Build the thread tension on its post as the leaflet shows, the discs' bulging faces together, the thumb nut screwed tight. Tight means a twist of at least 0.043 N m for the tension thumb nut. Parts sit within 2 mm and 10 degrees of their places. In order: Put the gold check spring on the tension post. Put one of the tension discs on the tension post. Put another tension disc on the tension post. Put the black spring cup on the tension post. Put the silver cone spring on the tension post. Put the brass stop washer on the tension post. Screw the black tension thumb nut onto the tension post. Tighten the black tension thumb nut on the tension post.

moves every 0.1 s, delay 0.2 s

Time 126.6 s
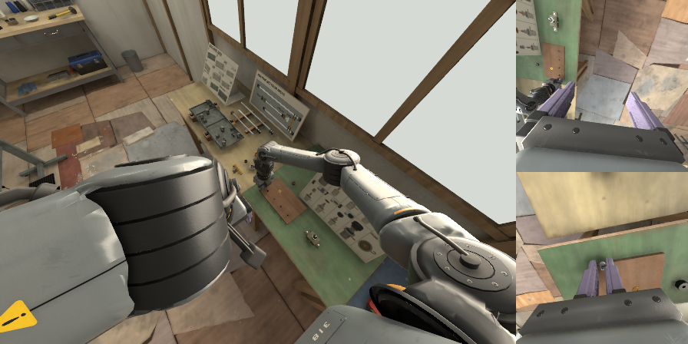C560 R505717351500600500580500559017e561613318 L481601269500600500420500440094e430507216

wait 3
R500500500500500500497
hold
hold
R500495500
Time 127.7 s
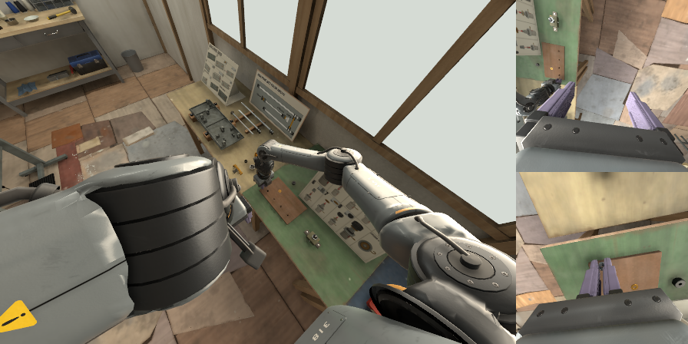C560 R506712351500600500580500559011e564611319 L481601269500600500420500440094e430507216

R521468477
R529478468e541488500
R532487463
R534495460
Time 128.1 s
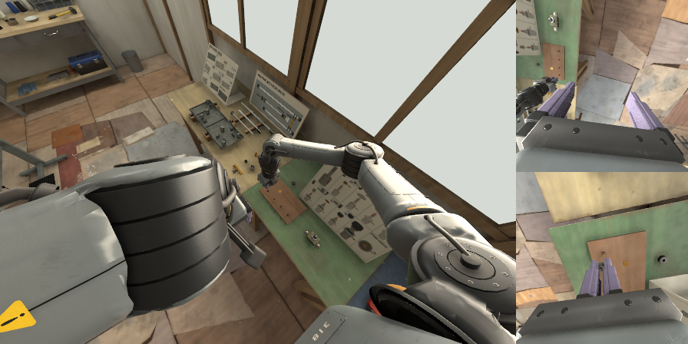C560 R512700344500600501580500559011e575607321 L481601269500600500420500440094e430507215

R534499460
R534501460
R534501461
R534500461
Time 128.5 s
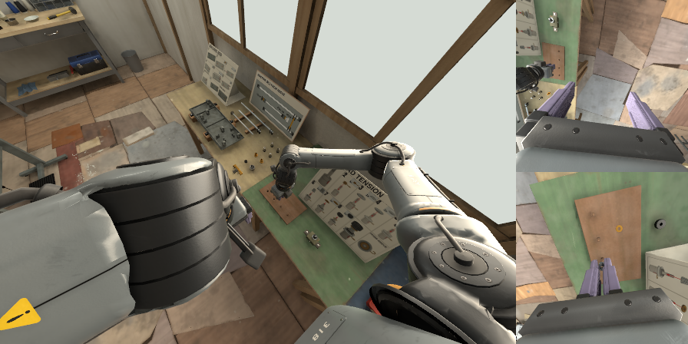C560 R529698324500600501581500559011e597603317 L481601269500600500420500440094e430507216

R534500461
R534500461
R534500461
R533500462
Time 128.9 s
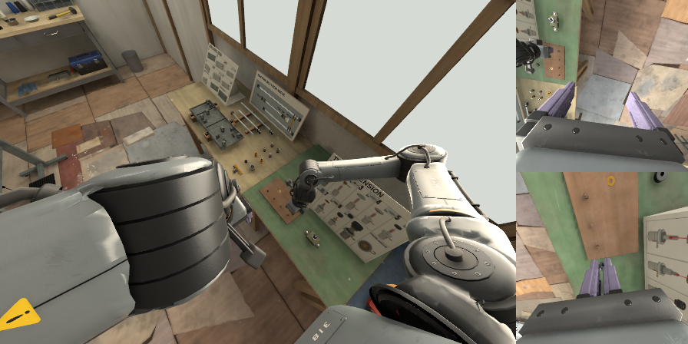C560 R544698307500600501581500559011e611598311 L481601269500600500420500440094e430507216

R531501464
R527502468
R523502473
R518505480
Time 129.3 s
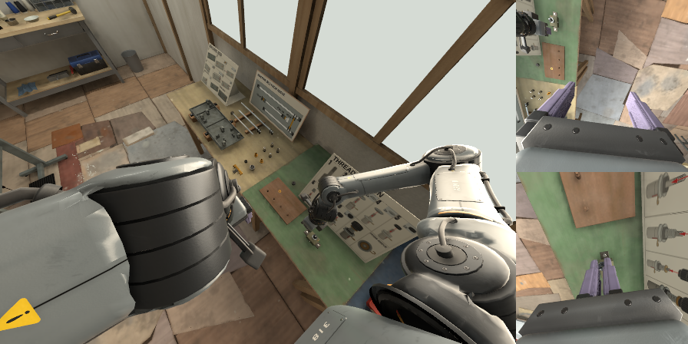C560 R557698291500600500580500559011e621592305 L481601269500600500420500440094e430507216

R513507485
R508507491
R504506496
R501504500
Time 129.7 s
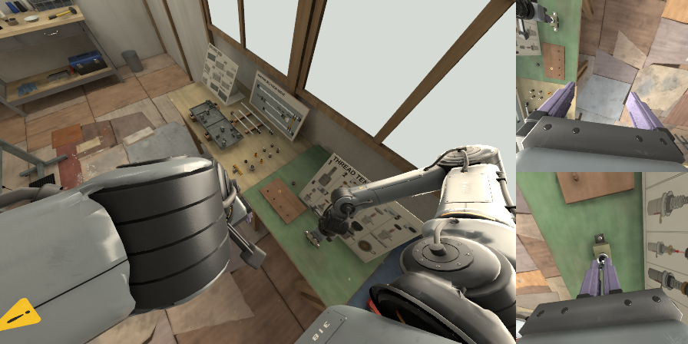C560 R563700285500600500580500559011e625589303 L481601269500600500420500440094e430507216

hold
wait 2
R500501500
R500503500
R500504500
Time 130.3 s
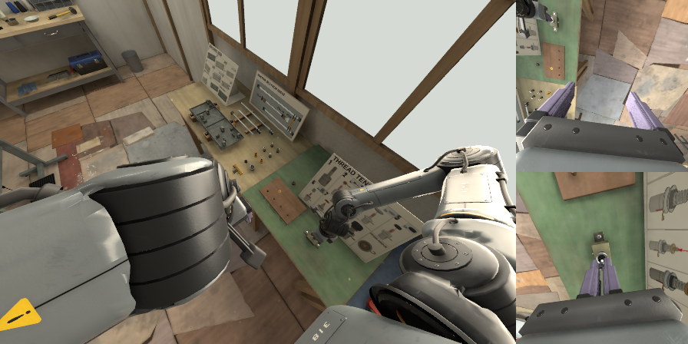C560 R564702284500600500580500559011e625590302 L481601269500600500420500440094e430507216

R500504500
R500505499
R500506499
R500508500
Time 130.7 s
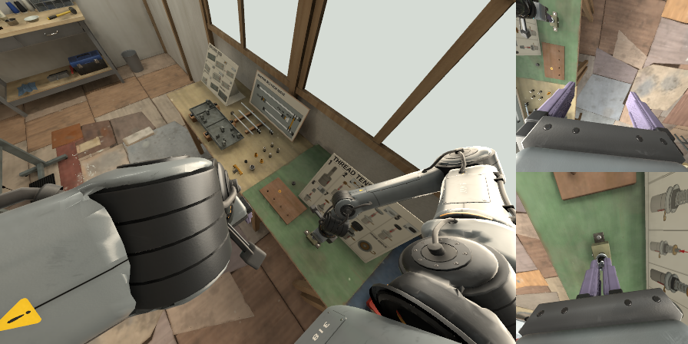C560 R564703284500600500580500559011e625591302 L481601269500600500420500440094e430507216

R500510500
R500508500
R500505500
hold
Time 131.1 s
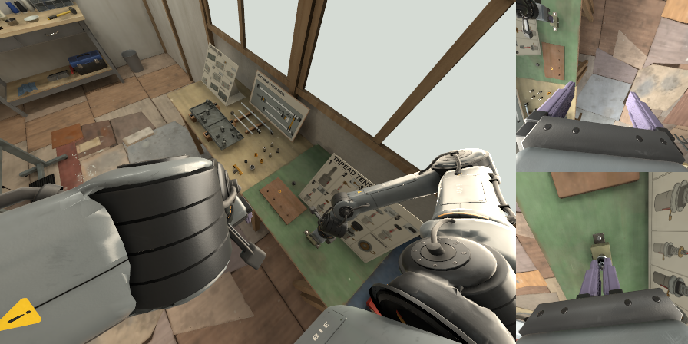C560 R564707284500600500580500559011e624593302 L481601269500600500420500440094e430507216

hold
hold
R499501502
R499500502
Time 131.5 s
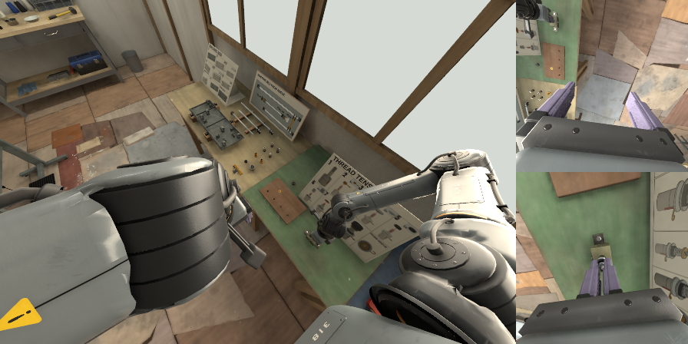C560 R564708284500600500580500559011e624593302 L481601269500600500420500440094e430507216

hold
R500500502
R501500501
R502500500
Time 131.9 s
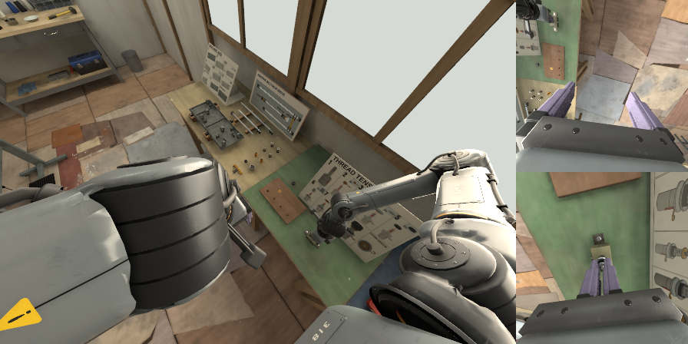C560 R564708284500600500580500559011e624593302 L481601269500600500420500440094e430507216

R501500499
R501500498
R500500498
R499500498
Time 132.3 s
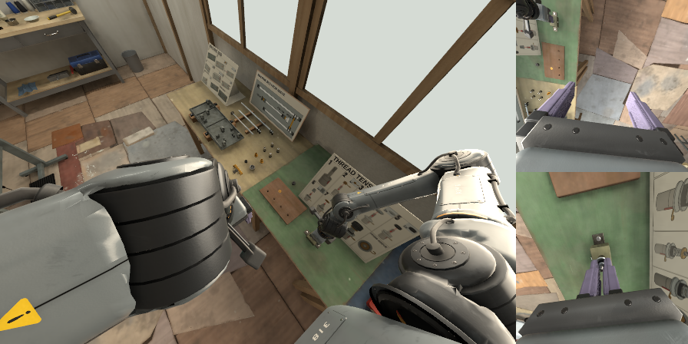C560 R564708284500600500580500559011e624593302 L481601269500600500420500440094e430507216

R498500500
R498500501
R499501501
R500501501
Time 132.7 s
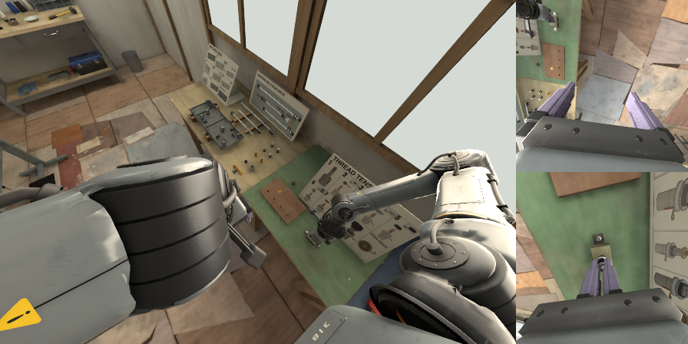C560 R564708284500600500580500559011e624593302 L481601269500600500420500440094e430507216

hold
hold
R500501500
R501500499
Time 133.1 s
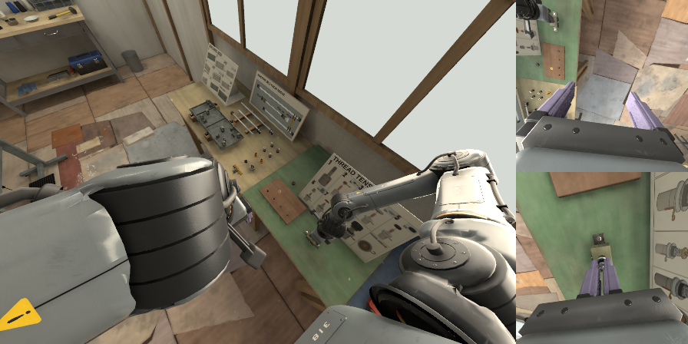C560 R564708284500600500580500559011e624593302 L481601269500600500420500440094e430507216

hold
R500500499
R499500499
R498500500
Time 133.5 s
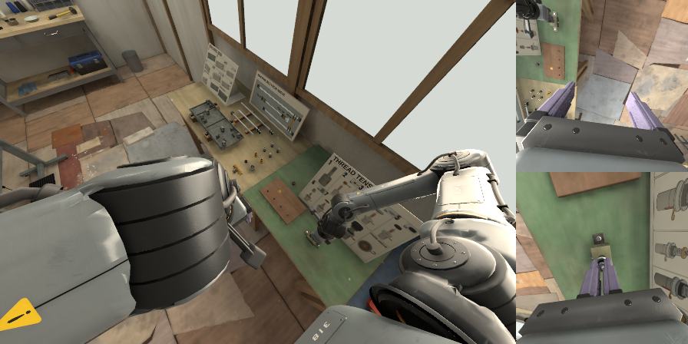C560 R564708284500600500580500559011e624593302 L481601269500600500420500440094e430507216

R498500501
R498500502
R499500503
R500500503
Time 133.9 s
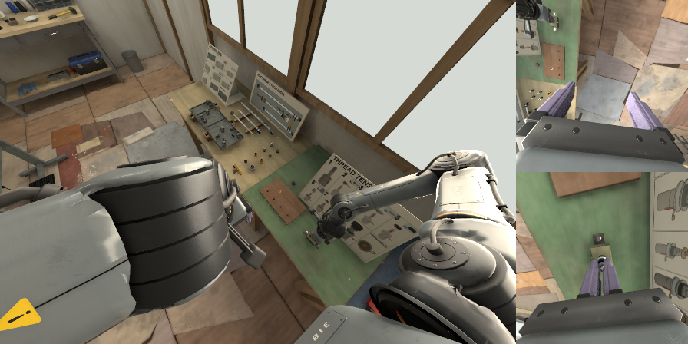C560 R564708284500600500580500559011e624593302 L481601269500600500420500440094e430507216

R501500502
R502500501
R502500499
R501501499
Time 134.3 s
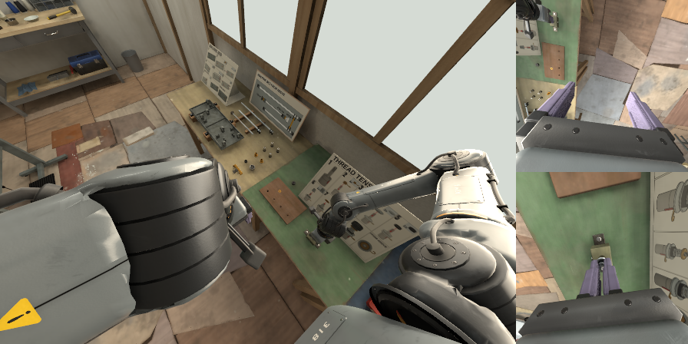C560 R564708284500600500580500559011e624593302 L481601269500600500420500440094e430507216

R500501500
R499501500
hold
hold
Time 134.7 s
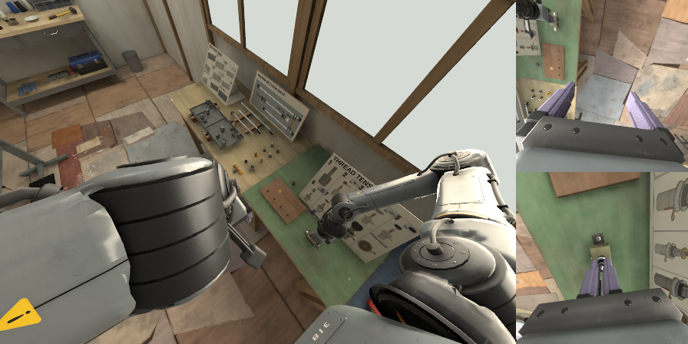C560 R564708284500600500580500559011e624593302 L481601269500600500420500440094e430507216

hold
R500500500500499500510
hold
hold
hold
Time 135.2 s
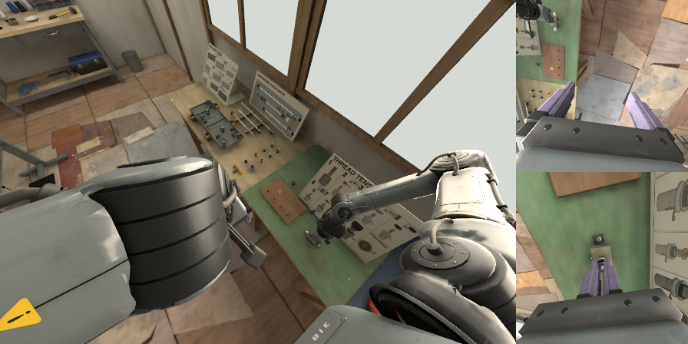C560 R564708284500600500580500560011e624593302 L481601269500600500420500440094e430507216

hold
hold
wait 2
R500496500
R500490501500500500507
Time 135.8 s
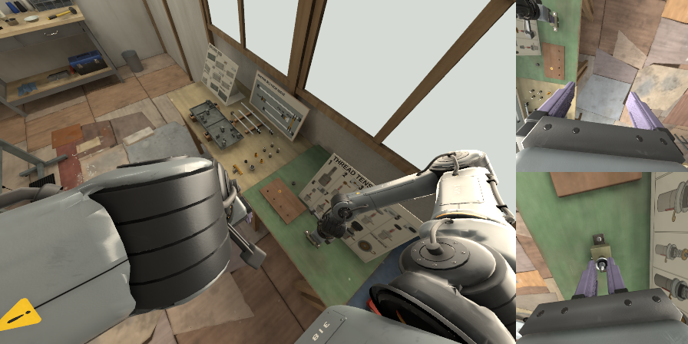C560 R564708284500600500580500560021e624593302 L481601269500600500420500440094e430507216

R497482506
R493479513
R485484526
R479491536
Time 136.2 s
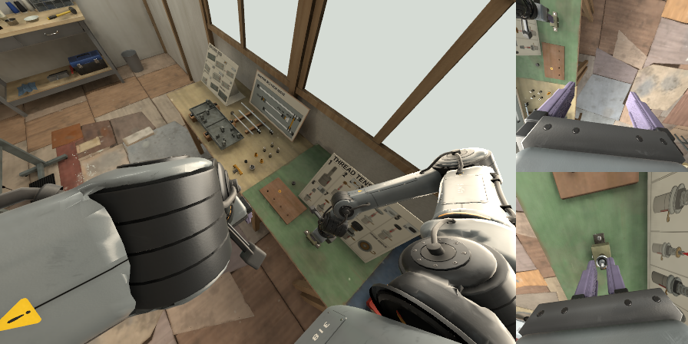C560 R563702286500600500580500560021e624590303 L481601269500600500420500440094e430507216

R475496542e481509514
R475499544
R474500545
R474500543
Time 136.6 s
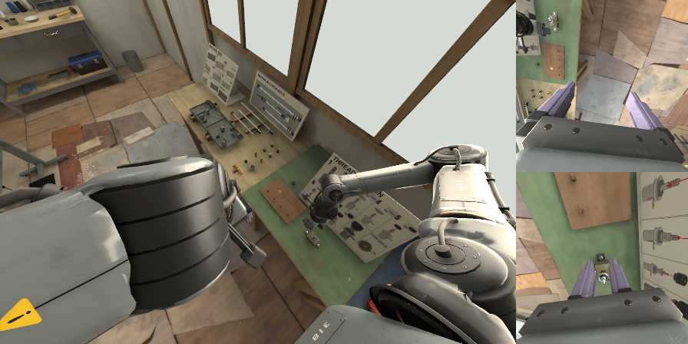C560 R554699302500600500580500560028e617593308 L481601269500600500420500440094e430507216

R475500543
R475500544
R475502544
R475504543
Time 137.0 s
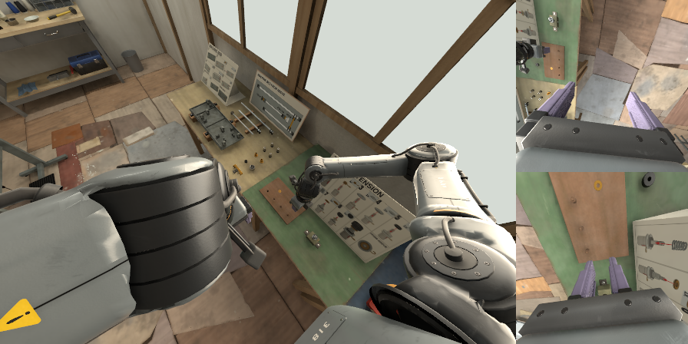C560 R544699319500600500580500560028e610597312 L481601269500600500420500440094e430507216

R477509540
R479514536
R485521525
R492525514
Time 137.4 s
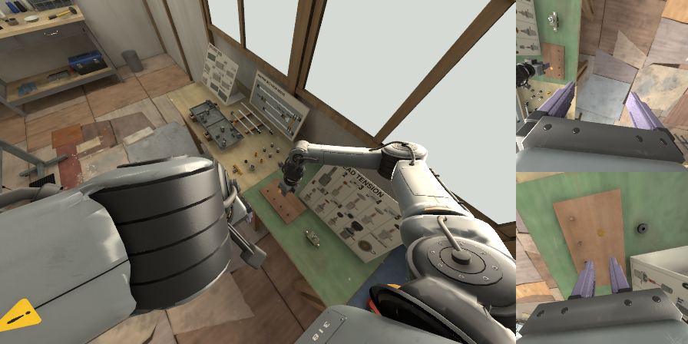C560 R532702340500600500580500560028e593604318 L481601269500600500420500440094e430507216

R498525505
R500521501
R500514500
R500508500
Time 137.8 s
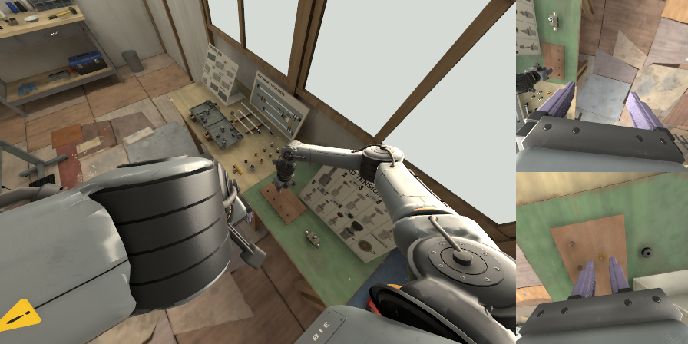C560 R529711345500600500580500560028e587608318 L481601269500600500420500440094e430507216

R500504500
hold
hold
hold
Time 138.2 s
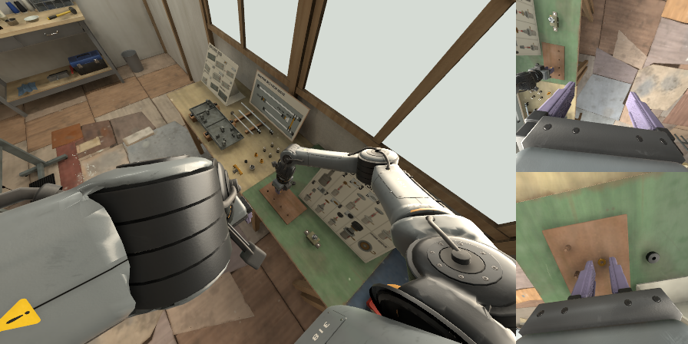C560 R528715345500600500580500560028e586610317 L481601269500600500420500440094e430507216

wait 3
R500502500500501500493
R500505500
R500506500
R500506500
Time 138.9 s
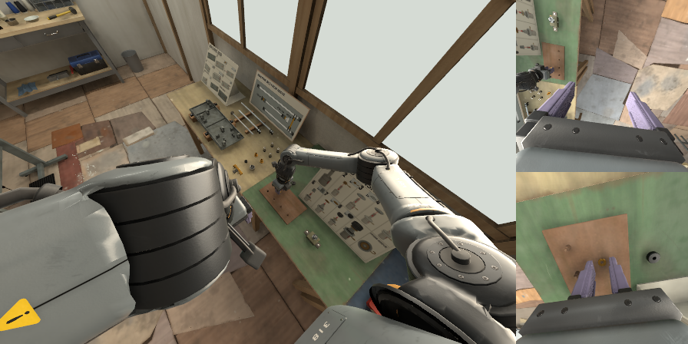C560 R529716345500600500580500559028e586610317 L481601269500600500420500440094e430507216

R500505501
R499503500
R499501500
R500501500
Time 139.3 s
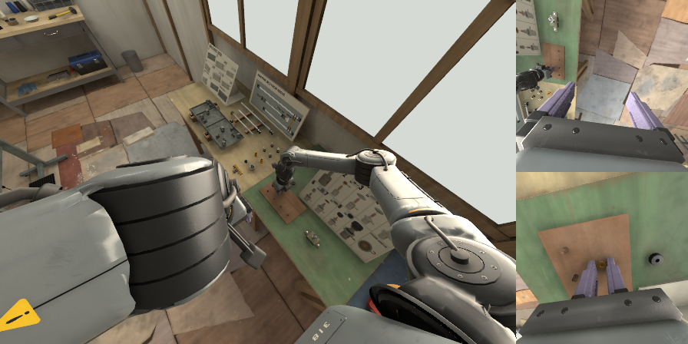C560 R529718345500600500581500559021e585611316 L481601269500600500420500440094e430507216

R501500500500500500492
hold
hold
hold
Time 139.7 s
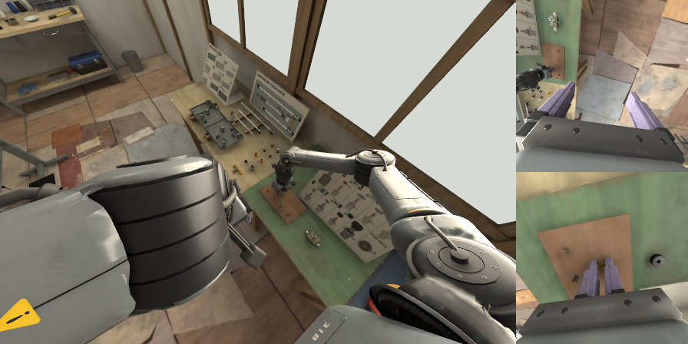C560 R529718345500600500580500559015e585611316 L481601269500600500420500440094e430507216

R499495500
R500488500
R501477498
R504469494
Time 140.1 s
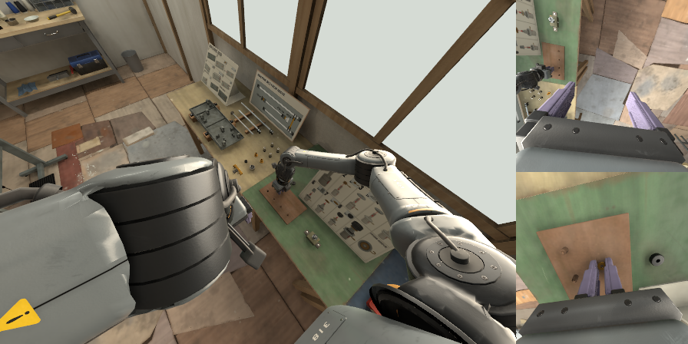C560 R528717345500600500580500559015e586610317 L481601269500600500420500440094e430507216

R511466482
R518468470
R524479460
R526489455e532484491
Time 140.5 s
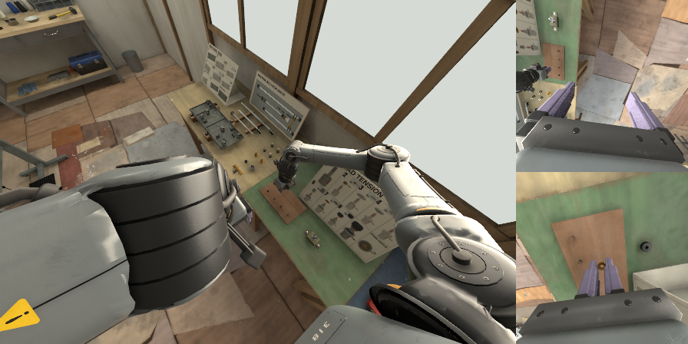C560 R531705341500600501580500559015e593605317 L481601269500600500420500440094e430507216

R527496452
R527499453
R527501453
R527501453
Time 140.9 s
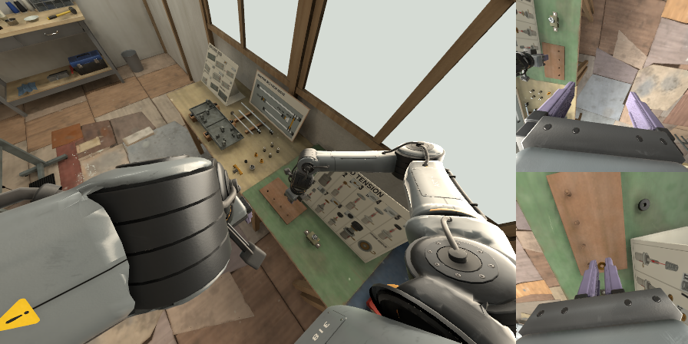C560 R543699320500600501580500559015e610597312 L481601269500600500420500440094e430507216

R526500454
R525500457
R523501462
R519502467
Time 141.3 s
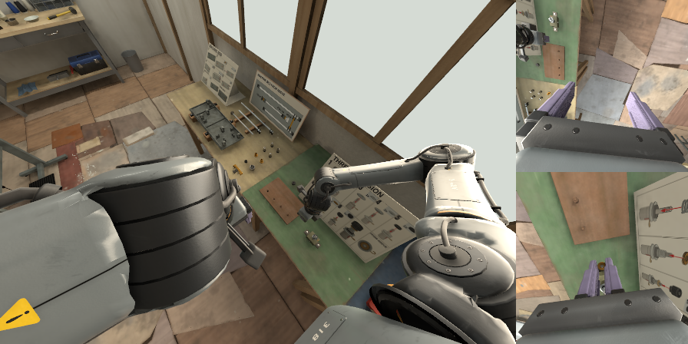C560 R553699302500600500581500559015e618593307 L481601269500600500420500440094e430507216

R515505474
R511507481
R506508488
R502506495
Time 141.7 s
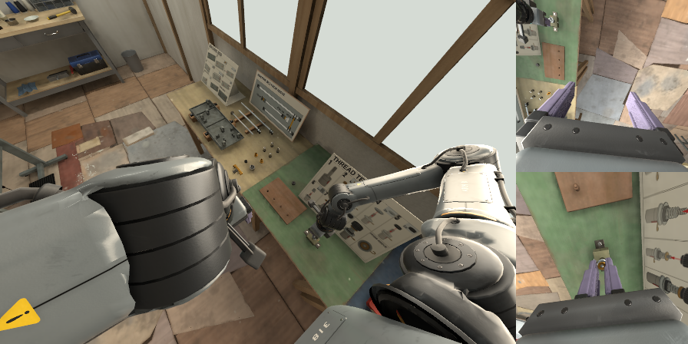C560 R562700288500600500580500559013e624589303 L481601269500600500420500440094e430507216

hold
hold
hold
R500500500500498500515
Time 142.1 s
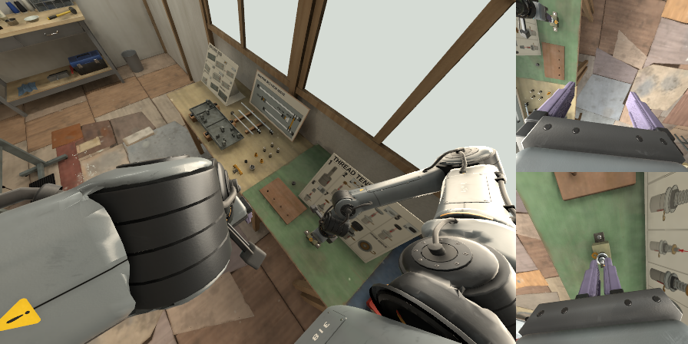C560 R564702284500600500581500559013e625590302 L481601269500600500420500440094e430507216

R498500499500489500500
R496500498500479500500
R495500497500471500500
R496500497500466500500
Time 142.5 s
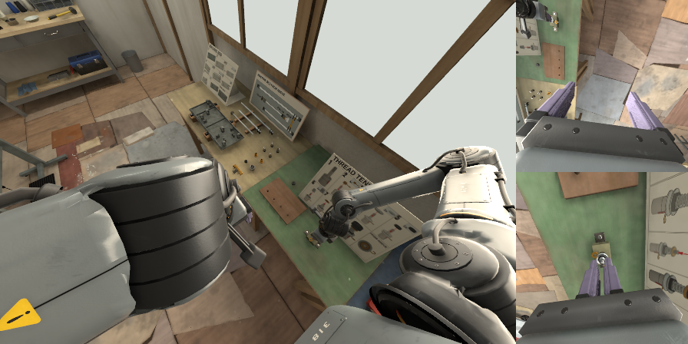C560 R563702284500600500573500568025e624591303 L481601269500600500420500440094e430507216

R496500497500464500500
R496500498500464500500
R496501498500464500500
R496501497500463500500
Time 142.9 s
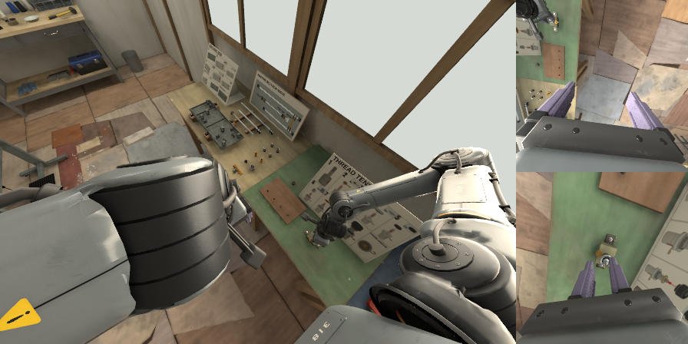C560 R561702283500600500530500595028e623592303 L481601269500600500420500440094e430507216

R496500497500463500500
R496500498500465500500
R496501498500471500500
R496503498500478500500
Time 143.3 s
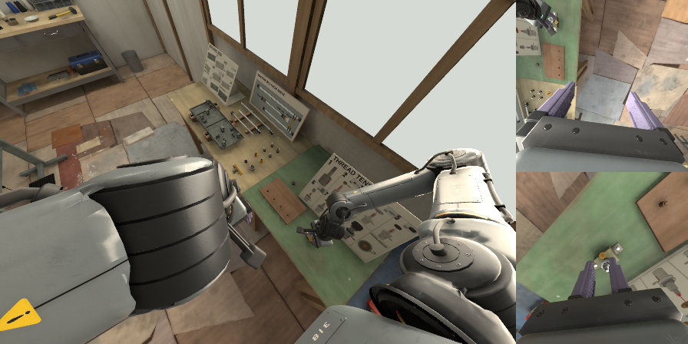C560 R560702282500600500481500598028e622594304 L481601269500600500420500440094e430507216

R498506498500488500500
R500510499500496500500
R500512500
R500513500
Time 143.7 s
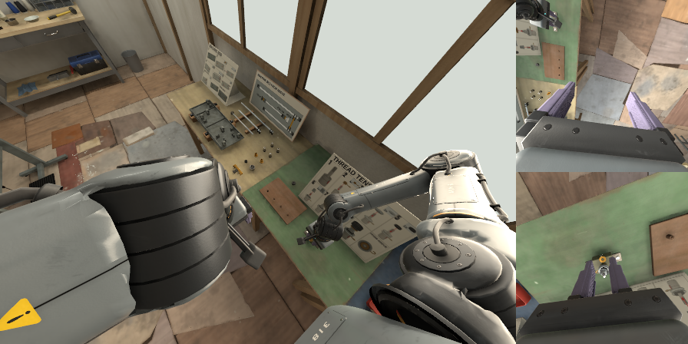C560 R558704281500600500450500586028e621596304 L481601269500600500420500440094e430507216

R500510500
R500507500
hold
hold
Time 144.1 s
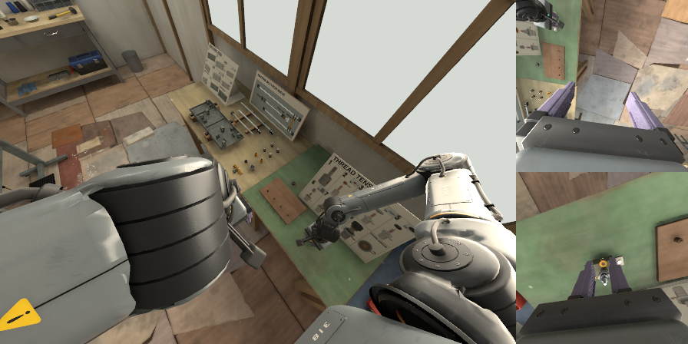C560 R558709281500600500449500586028e620598304 L481601269500600500420500440094e430507216

hold
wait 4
R500503500500500500493
R500506500
R500507500
